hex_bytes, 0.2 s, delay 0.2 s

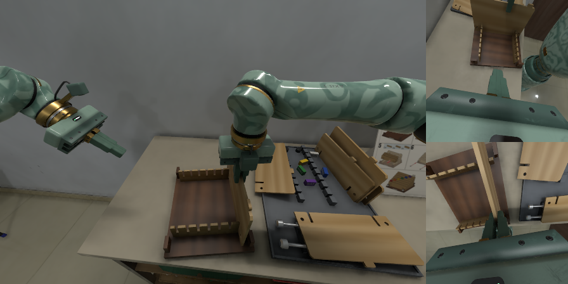R 69 312 239, -1 100 -1, 100 1 6, 6. L -239 256 277, 70 71 -7, -9 0 -100, 0. Base. Head 0 39. Camera 1261, 0 63 78, 100 0 0

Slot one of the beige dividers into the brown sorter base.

809800841800800800FFF800800800800800800FFF800800800800800
